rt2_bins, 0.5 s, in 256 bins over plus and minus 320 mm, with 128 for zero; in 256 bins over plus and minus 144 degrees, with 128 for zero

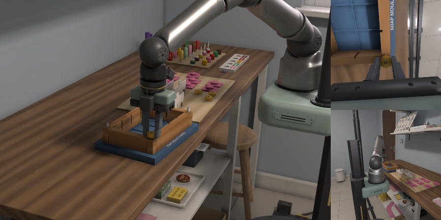R 336 597 84, 0 0 -100, -100 3 0, 24. Base. Camera -176 1776 639, 35 -87 -36, -92 -39 4

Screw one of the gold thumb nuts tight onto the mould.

0 128 128 128 128 128 127 171 128 128 128
